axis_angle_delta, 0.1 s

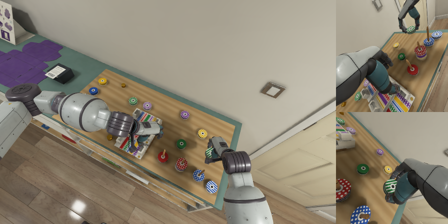R 689 -379 146, 1 -1 -100, 96 29 1, 52, tips 22 21 153, 30 93 155, 5 93 154. L 588 -65 188, 0 -1 -100, -84 54 -1, 73, tips 22 -11 153, 30 -105 155, 6 -104 155. Base. Camera 280 -222 944, 55 16 -82, 42 -90 10

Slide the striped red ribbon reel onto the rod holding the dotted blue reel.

right position: -3.5 4.0 3.2; rotation: 0.08 0.16 0.98 3.0; gripper: 3.8; thumb: 0.0 0.7 0.0; index: -0.1 -0.4 -0.1; middle: 0.1 -0.2 0.0
left position: 0.1 5.6 -1.3; rotation: 0.04 -0.01 1.00 6.0; gripper: 7.3; thumb: 0.0 0.1 0.0; index: 0.0 0.0 0.0; middle: 0.0 0.0 0.0
base: 0.0 0.0 0.0
